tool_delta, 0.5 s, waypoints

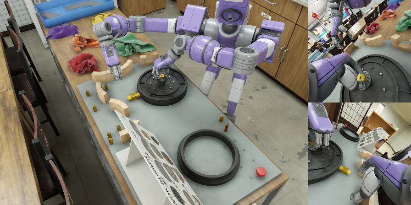R -223 824 991, 0 100 0, 33 0 -94, 68, tips 15 5 124, 24 88 126, 6 88 125, -10 40 66. L 2 864 1008, 1 100 0, 100 -1 8, 17, tips 15 -30 124, 23 -63 125, 5 -61 125, -10 -40 61. Base. Camera 967, -3 73 69, 100 4 0

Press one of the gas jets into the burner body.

R500500500500500500501t500501500i500500500m500500500r500500499 L500499501500499599485t504470487i497517494m500513494r500499496 B500500500
